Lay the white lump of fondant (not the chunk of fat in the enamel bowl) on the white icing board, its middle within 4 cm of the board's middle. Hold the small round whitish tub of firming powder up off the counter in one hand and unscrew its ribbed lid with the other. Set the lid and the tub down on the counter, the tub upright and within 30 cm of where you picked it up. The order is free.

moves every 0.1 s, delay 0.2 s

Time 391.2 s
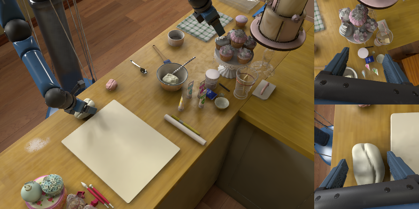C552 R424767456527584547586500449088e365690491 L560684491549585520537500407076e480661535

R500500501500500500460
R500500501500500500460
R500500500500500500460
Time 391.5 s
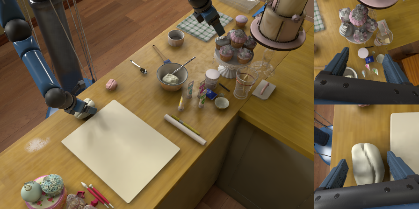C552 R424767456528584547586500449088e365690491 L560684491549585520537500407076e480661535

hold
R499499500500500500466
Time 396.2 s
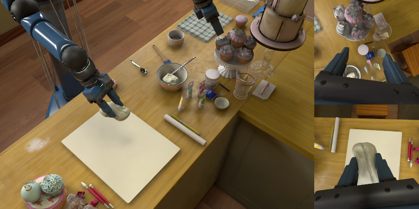C552 R467709407549584476456500410039e385660481 L559684491546588512526500403076e481662537

hold
R500500501 L499501501
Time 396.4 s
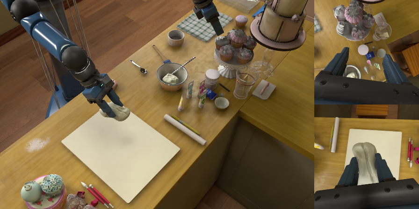C552 R467709407549584476456500410039e385660481 L559684491546588512526500403076e481662537

R500503501e499506500 L499504501e500504500
R500508501e499512500 L500509501e501509500
R499514501500500500497e499517500 L500514501e501515500
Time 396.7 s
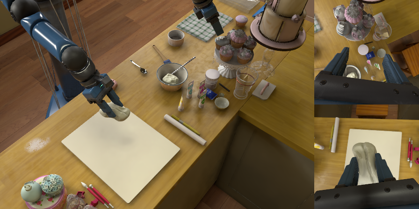C552 R467710407549584476456500410039e385660481 L559684491546588512526500403076e481663537

R500519500e499519500 L500519501e500518500
R500523500e500520500 L500524500e500521501
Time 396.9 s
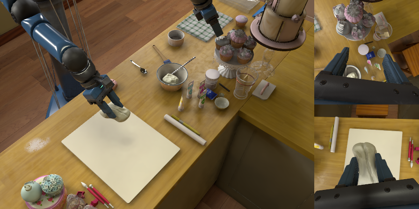C552 R467712407549584476456500410039e385664481 L559687491546588512526500403076e481667537

R500523500e500520500 L500524500e500522500
R500521500e500521500 L499522501e500522500
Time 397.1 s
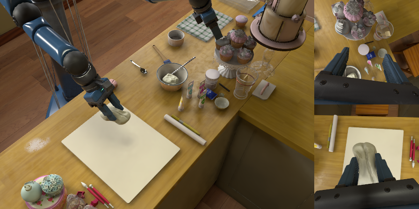C552 R467716407549584476456500410037e385666481 L559690491546588512526500403076e481669537

R499519501e499522500 L499520501e500521500
R499519501e499521500 L499520501e500520500
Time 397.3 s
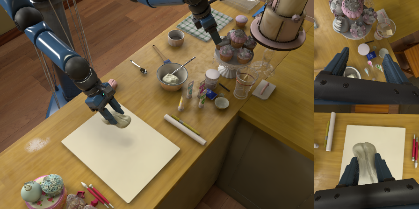C552 R467722407549584476456500410037e385671481 L560696491546588512526500403076e481674538

R499518500e500520500 L499518501e500519500
R500518500e500520500 L499519501e500519500
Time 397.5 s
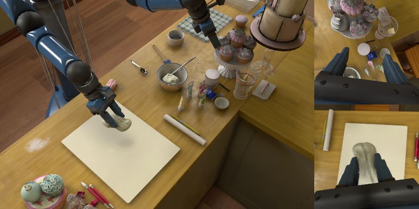C552 R467726407549584476456500410037e385676481 L559701491546588512526500403076e481679538

R500519500e500520500 L500520500e500519500
R500519501e500521500 L500519500e501519500
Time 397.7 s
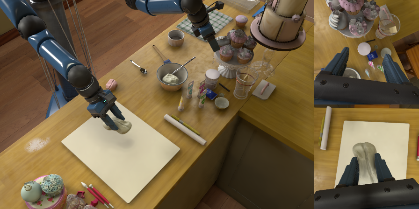C552 R467731407549584476456500410037e385680481 L559705491546588512526500403076e481683538

R500519501500500500497e500521500 L500519501e500520500
R500519501e500520500 L499520501e500520500
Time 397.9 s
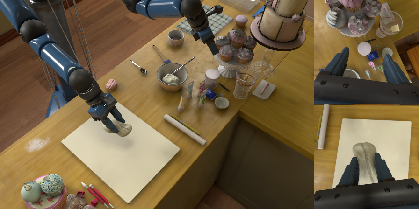C552 R467737407549584476456500410037e385687481 L559711491546588512526500403076e481690538

R499518500e500520500 L499519501e500519500
R499517500e499520500 L499518501e500519500
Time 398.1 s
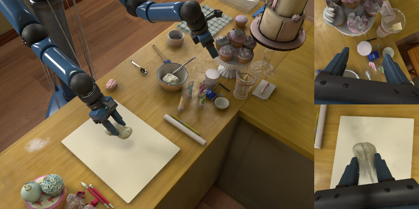C552 R467741407549584476456500410037e385691481 L559715491546588512526500403076e481694538

R499518500e500520500 L500518501e501518500
R500518501e500520500 L500518500e501518500
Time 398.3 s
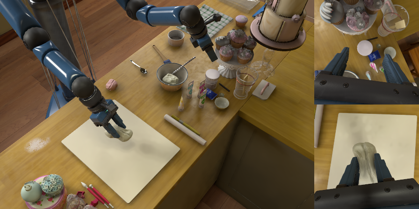C552 R467745407549584476456500410036e385695481 L559720491546588512526500403076e481699538

R500518501e500520500 L500518500e501519500
R500517501e500520500 L499519501e500519500
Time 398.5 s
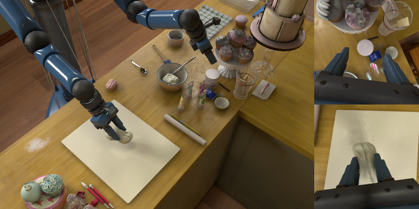C552 R467748407549584476456500410035e385698481 L559723491546588512526500403076e481701538

R500517500e500519500 L499518501e500519500
R499517500e500520500 L499518501e501519500
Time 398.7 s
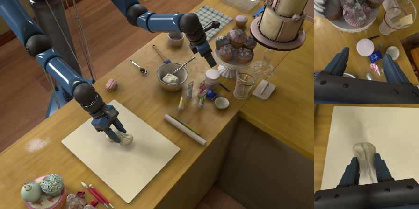C552 R467753407549584476456500410035e385702481 L559727491546588512526500403076e481705538

R499515500e499520500 L500516500e501517499
R500511500e500519500 L500512500e501515499
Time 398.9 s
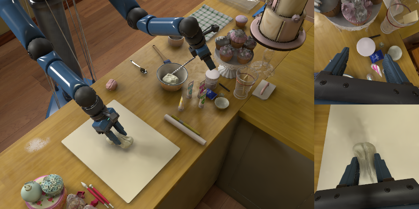C552 R467757407549584476456500410035e385706481 L559731491546588512526500403076e481709538

R500507501e500512500 L500506501
hold
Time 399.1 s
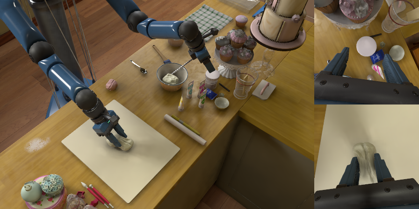C552 R467761407549584476456500410035e385711481 L559735491546588512526500403076e481713538

hold
hold
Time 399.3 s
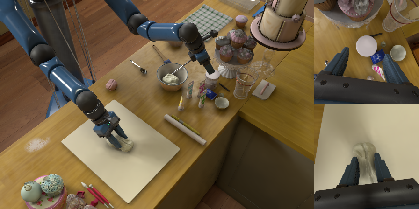C552 R467762407549584476456500410035e385713481 L560737491546588512526500403076e481716537

hold
hold
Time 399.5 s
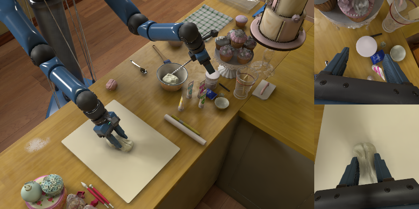C552 R467762407549584476456500410035e385713481 L560737491546588512526500403076e481716537

R499501500500500500540 L502508500
R499501500500500500540 L505516501
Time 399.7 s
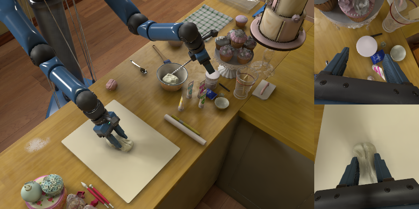C552 R467762407549584476456500410035e385713481 L559737491546588512526500403076e481716537

R499501501500500500540 L509521503
R500500501500500500540 L511523503
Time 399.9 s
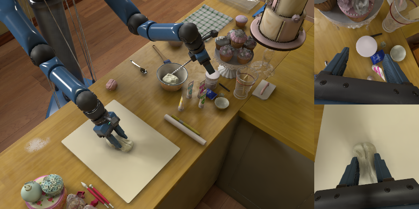C552 R467762407549584476456500410035e385714481 L560739491546588512526500403076e481717538

R500500500500500500540 L510522503
R500497500500500500532 L510519503
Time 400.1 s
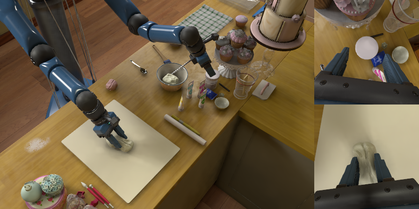C552 R467763407549584476456500410045e385714481 L562744492546588512526500403076e482717539

R498485501 L508515502
R496473502 L506512502
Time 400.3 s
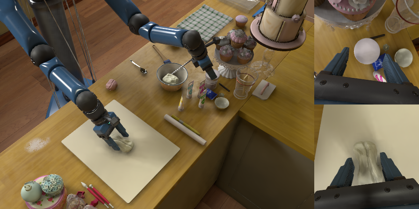C552 R467763407549584476456500410066e385714481 L564748492546588512526500403076e482717539

R495467502 L505509502500500500500
R496469502 L503506501
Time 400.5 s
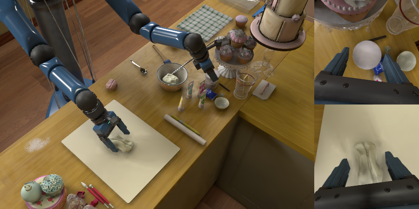C552 R467760407549584476456500410084e385714481 L566752493546588512526500403076e483717540

R498480501 L501503500
R499494501
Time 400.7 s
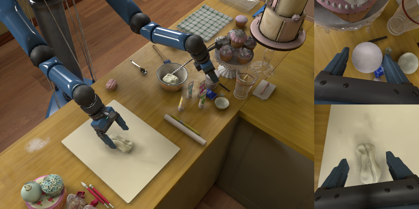C552 R466753408549584476456500410084e385715482 L567754493546588512526500403076e483717540

hold
L500499500500500500460
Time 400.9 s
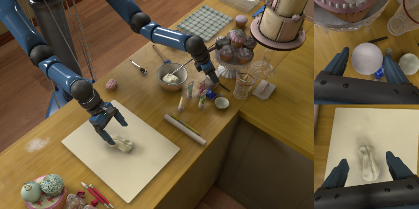C552 R465748408549584476456500410084e385714481 L568755493546588512526500403076e483717540

L500499501500500500460
L500499501500500500460
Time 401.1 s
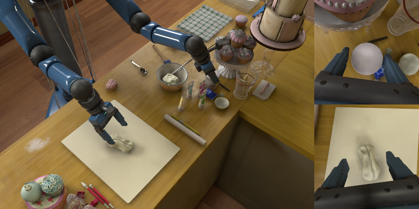C552 R465748408549584476456500410084e385714481 L568755493545588512526500403076e483716540

hold
L500500500500500500460
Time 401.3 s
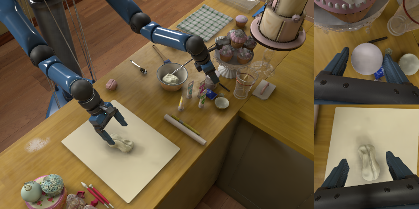C552 R465748408549584476456500410084e385714481 L568755493545588512526500403073e483717540

L500500500500500500490
L500500500500500500490
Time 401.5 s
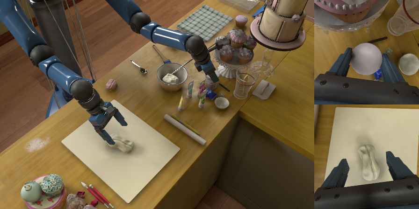C552 R465748408549584476456500410084e385714481 L568755493545588512526500403064e483716540

L500500500500500500490
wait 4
R504503508501493496497 L499493500
R508505518503486491500 L497485499
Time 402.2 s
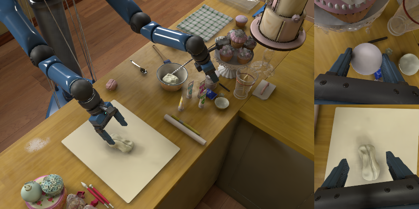C552 R465748408549584476456500410084e385714481 L568755493545588512526500403064e483716540

R510505527503480486500 L495473497
R511502533503476482500 L494463496
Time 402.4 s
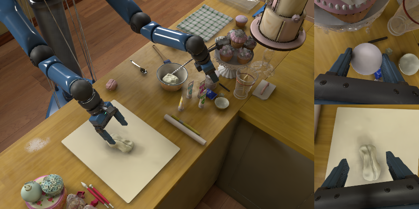C552 R466749411554582481462503407084e383717482 L567753493545588512526500403064e483716540

R509497535502476478500 L493455496
R505491533500477476500 L491452496
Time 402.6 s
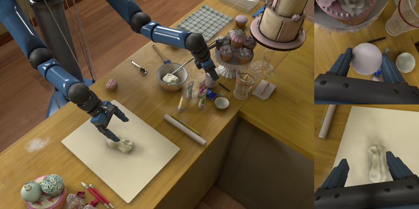C552 R469750417565576492478508403081e380723482 L566746492545588512526500403064e484713539

R501486532498479474500 L485452492500503500500
R499481530497481473500 L478457486500507500500
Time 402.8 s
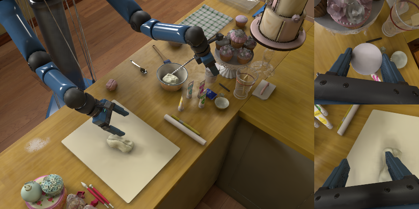C552 R470750423574567502493511401081e378725483 L565739492545588512526500403064e484712538

R496482523497486477500 L468469479500513500500
R494484516497491482500 L460479474500517500500
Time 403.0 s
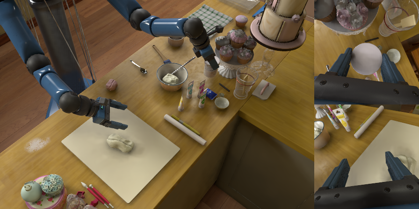C552 R471746431586548517515508401081e372733485 L561726489546588510522500403064e483707535

R496491508498495490500 L456490472500520500500
L454496472500521500500
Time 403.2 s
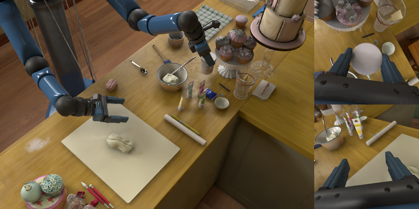C552 R470743435590537523523504403081e371735486 L556721485547588507515500401064e481708533

R500499501 L454500471500522500500
L454502471501522500500
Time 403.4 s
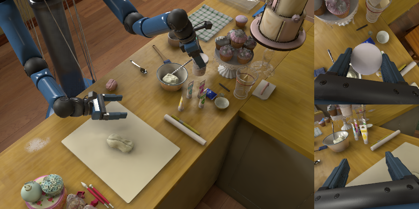C552 R469741437592530526527500404081e370736487 L546718479547588500500500400064e476711531

L454503471500521500500
L454505472500521501500
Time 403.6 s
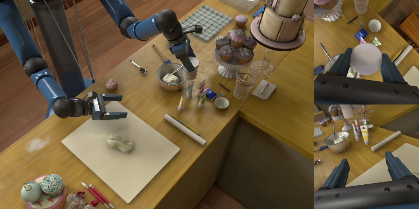C552 R469740437592529526528500404081e370736486 L534719471546588490479500402064e469717528

L453508472500522501500
L454511472500521500500
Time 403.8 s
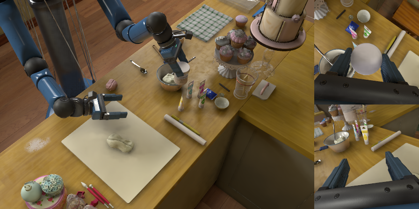C552 R469741437592529526528500404081e370736486 L523720464544588483463500407064e464719527

L456516473500520500500
L457521474500520500500
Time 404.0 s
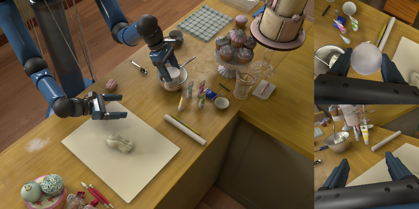C552 R469740437592529526528500404081e370736486 L516721460541588477452500413064e462721526

L458525475500519500500
L461527477500518500500
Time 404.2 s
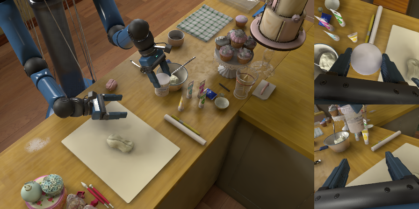C552 R469741437592530526527500404081e370736486 L506724453537588471439500421064e457724526

L468524482500515500500
L477517487499511500500
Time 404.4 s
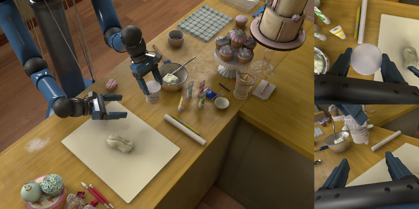C552 R469741437592530526527500404081e370736486 L495732446532588465425501433064e451729526

L488509493
hold
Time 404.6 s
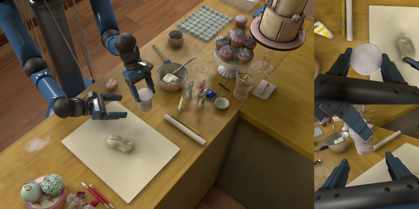C552 R469741437592530526527500404081e370736486 L489736443529588463420501440064e449730527

hold
L500499501
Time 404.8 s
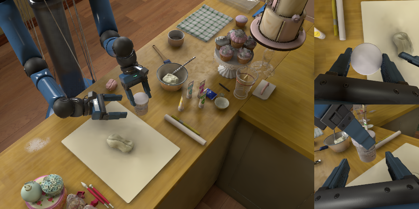C552 R469741437592530526527500404081e370736486 L486738441527588461417500444064e448731527

hold
R501500501
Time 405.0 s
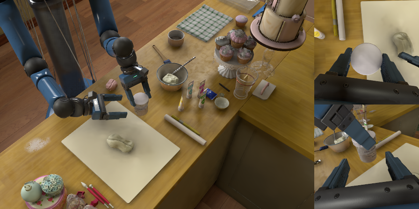C552 R469741437592530526527500404081e370736486 L486738441527588461417500444064e448731527

R509502503
R518505506
R526508509
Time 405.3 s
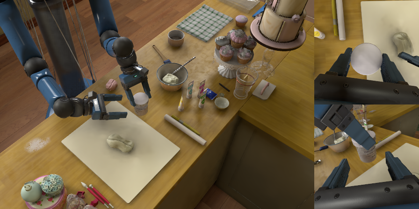C552 R470741437592529526527500404081e371736487 L486738441527588461417500444064e448731527

R531509510
R529509509
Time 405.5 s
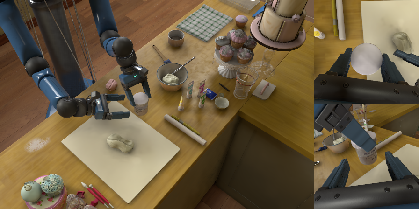C552 R473742438592529526528500404081e372735487 L486738441527588461417500444064e448731527

R525507508
R517505506
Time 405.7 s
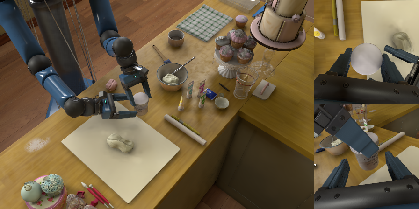C552 R480744441592529527528500404081e376733487 L486738441527588461417500444064e448731527

R510502503
R505501501
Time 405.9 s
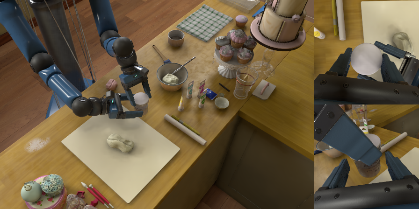C552 R485746442592530526528500404081e379730487 L486738441527588461417500444064e448731527

hold
hold
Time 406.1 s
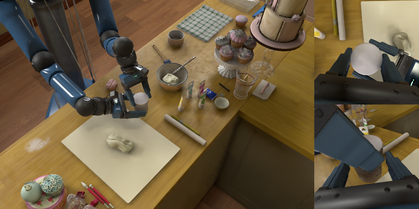C552 R488747443592530526528500404081e380728487 L486738441527588461417500444064e448731527

R499500501500500500460
R499500501500500500460
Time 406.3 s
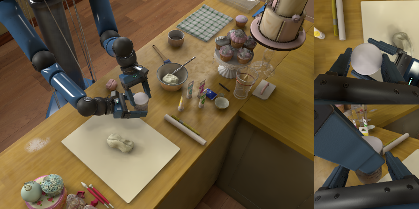C552 R488747443592529526528500404081e381727487 L486738441527588461417500444064e448731527

R500499500500500500460
R500499500500500500460
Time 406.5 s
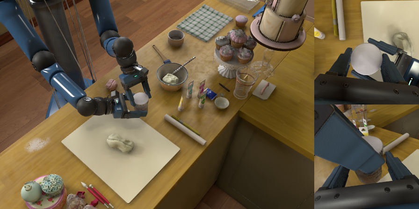C552 R488747443592530526528500404081e381728487 L486738441527588461417500444064e448731527

R500499500500500500460
R499500501500500500490
